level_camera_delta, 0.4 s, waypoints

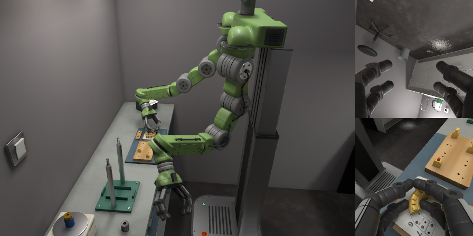R -129 871 1432, 36 63 -69, -88 -1 -47, 0, tips 18 -7 146, 18 6 146, -18 15 147, -18 -15 147. L 2 754 680, 23 64 -73, 83 26 50, 66, tips 18 41 147, 18 -41 147, -18 -41 147, -18 41 147. Base. Camera 1711, 1 48 88, 100 -1 0

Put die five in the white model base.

R500502500501501499519t500487501i500513501m500504500r500496500 L500500500501500501499t500500500i500500500m500500500r500500500 B500500500
